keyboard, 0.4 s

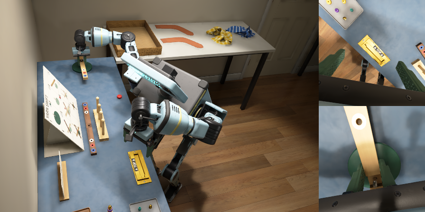R -415 1091 1635, 0 100 1, -94 0 -33, 30. L 10 882 748, 0 100 0, -80 0 60, 110. Base. Camera 1147, 8 65 75, 99 -12 0

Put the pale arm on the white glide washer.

R> r1 z26 L> a5 f6 w4 q3 j2 x40
